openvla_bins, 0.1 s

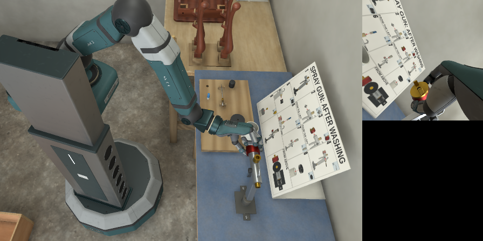R 234 96 958, 54 79 29, 78 -33 -54, 20, tips 13 22 123, 15 69 125, 6 44 63. Base. Camera 1831, 2 -55 -83

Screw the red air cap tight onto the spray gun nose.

128 129 129 128 141 119 11 128 128 128 128 128 128 128 128 128 128 128 128
